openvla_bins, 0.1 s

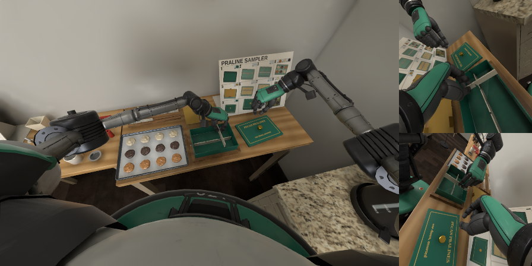R 276 -95 622, 0 57 82, -100 3 -2, 2, tips 15 34 124, 16 59 125, 6 43 74, -10 40 66, -22 39 60. L 95 -18 637, 9 59 80, -97 24 -7, 0, tips 15 -40 124, 24 -53 125, 6 -53 125, -10 -42 56, -22 -42 51. Base. Head 8 56. Camera 610, 0 -56 -83

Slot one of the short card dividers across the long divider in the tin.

128 128 128 128 128 128 6 128 128 128 128 128 128 128 128 128 128 128 128 128 128 128 128 128 130 128 128 128 0 128 128 128 128 128 128 128 128 128 128 128 128 128 128 128 128 128 128 128 128
